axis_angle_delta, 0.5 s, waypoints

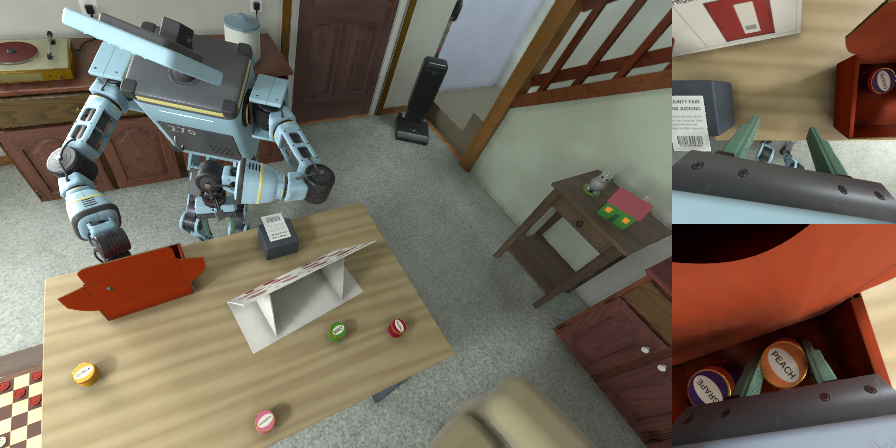R 661 -29 24, 31 14 -94, 44 -90 1, 51. L 443 181 152, 14 10 -99, 30 -95 -5, 66. Base. Camera 1079 467 1075, -63 6 -78, -11 98 17

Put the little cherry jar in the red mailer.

right position: -0.4 -0.3 6.3; rotation: -0.07 -0.20 -0.98 0.2; gripper: 6.6
left position: 0.0 0.0 0.0
base: 0.0 0.0 0.0
